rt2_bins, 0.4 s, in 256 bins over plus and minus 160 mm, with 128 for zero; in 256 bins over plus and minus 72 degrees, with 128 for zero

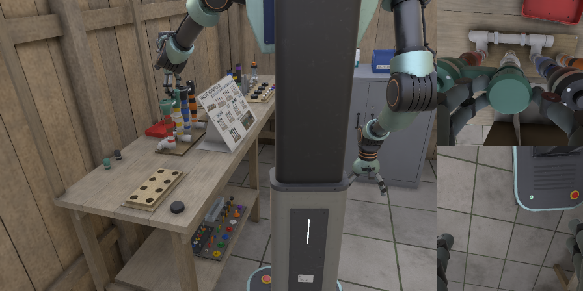R 119 -235 750, 0 0 -100, 0 100 0, 126, tips 0 -75 146, 12 74 147, -12 74 147. L 522 530 1053, -1 0 -100, 97 -25 -1, 44, tips 0 31 146, 12 -31 147, -12 -29 147. Base. Camera -893 129 1451, 89 13 -43, 11 -99 -8

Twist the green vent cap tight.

0 128 128 128 128 128 128 0 128 128 128 128 128 128 128 128 128 127 128 125 128 128 42 205 128 103 116 128 147 121 128 145 120 128 128 128
